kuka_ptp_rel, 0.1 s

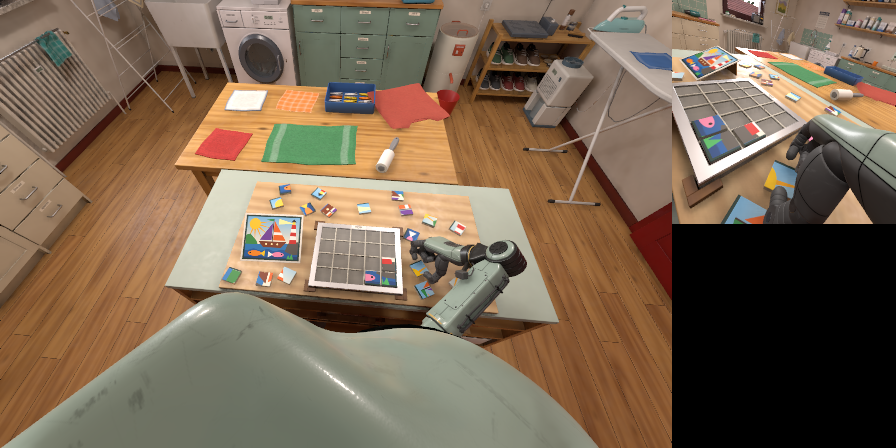R joints 3 17 92 44 -108 -51, 522 123 28, -32 12 -94, 35 94 0, 28, tips 22 23 129, 22 89 131, 8 53 89, -13 49 80. Torso joints 627. Base. Head 46 55. Camera 80 52 796, 39 41 -82, 72 -69 0

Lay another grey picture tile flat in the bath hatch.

PTP_REL {A1 0.01, A2 -0.12, A3 -0.22, A4 -0.07, A5 0.25, A6 -0.25}
GRIP(26.3)
SET_thumb({thumb_x 0.0, thumb_y 2.5, thumb_z 0.0})
SET_index({index_x 0.0, index_y -2.0, index_z 0.0})
